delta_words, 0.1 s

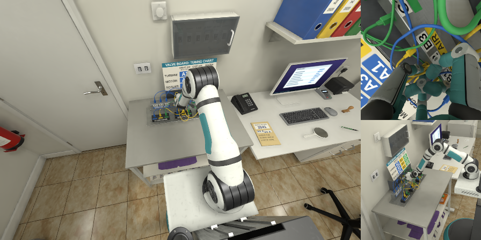R 10 773 797, -1 58 81, -99 9 -7, 15, tips 0 -3 144, 26 -8 108, 16 21 108, -5 15 146, 20 7 93. Base. Camera 1732, 0 81 59, 100 0 0

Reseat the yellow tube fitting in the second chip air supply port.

R up 1 close 3t500516488i500500500m500500500r506484491l499500501 B500500500
